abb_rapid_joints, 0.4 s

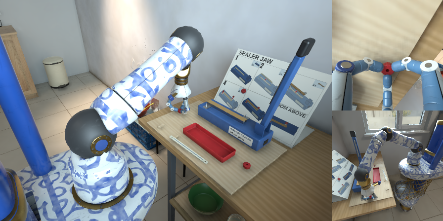R joints -1 61 45 80 -46 58 -26, 547 258 778, -1 0 -100, 14 99 0, 19, tips 0 -17 131, 15 8 132, -15 9 132. Torso joints 479. Base. Camera -44 -425 1355, 50 68 -54, 80 -60 -1
MoveAbsJ [-1.2,61.2,44.9,80.2,-46.4,58.0,-25.6], vmax, fine, tool0;
g_MoveTo 18.8;
Set_thumb [0.0,-17.5,131.2];
Set_index [15.1,8.3,131.8];
Set_middle [-15.2,8.6,132.0];
Set_torso [479.2];
Set_base [0.0,0.0,0.0];

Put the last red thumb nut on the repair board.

MoveAbsJ [-1.3,61.5,44.7,80.2,-46.6,57.7,-25.6], vmax, fine, tool0;
g_MoveTo 4.2;
Set_thumb [0.0,-16.6,130.7];
Set_index [14.1,8.2,131.5];
Set_middle [-14.3,8.5,131.8];
